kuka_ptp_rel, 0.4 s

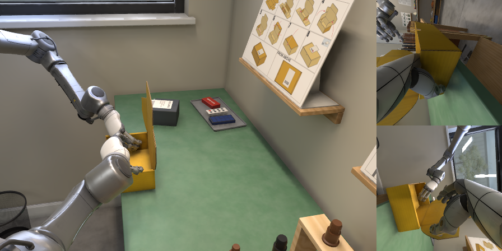R joints 49 69 -82 126 20 6 -7, 518 -82 961, 56 51 -65, -38 86 35, 69, tips 12 8 134, 25 94 135, 6 93 135, -11 95 131. L joints 37 65 -80 109 -20 -7 20, 568 187 825, 72 -8 -69, 11 99 0, 4, tips 17 -43 133, 24 -63 134, 7 -63 135, -11 -63 131. Torso joints 751. Base. Camera 445 -803 1495, 28 82 -51, 95 -30 3

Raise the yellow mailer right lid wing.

R: PTP_REL {A1 15.94, A2 -2.94, A3 -16.51, A4 -18.54, A5 -4.55, A6 29.39, A7 7.73}
R: GRIP(69.1)
L: GRIP(0.0)
